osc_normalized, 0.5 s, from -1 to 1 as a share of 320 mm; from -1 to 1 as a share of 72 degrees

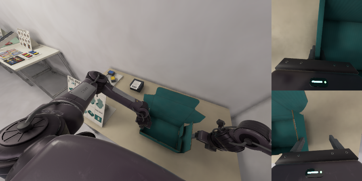R 405 -254 155, 21 0 -98, -2 -100 -1, 87. L 405 95 22, 27 1 -96, -1 -100 -1, 9. Base. Head 26 49. Camera 125 33 748, 59 29 -75, 43 -90 0

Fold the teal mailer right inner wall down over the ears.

[0.002, 0.167, -0.076, 0.001, -0.001, 0.002, -1.00, 0.000, 0.000, 0.000, 0.000, 0.000, 0.000, 0.92, 0.000, 0.000, 0.000, 0.000, 0.000]
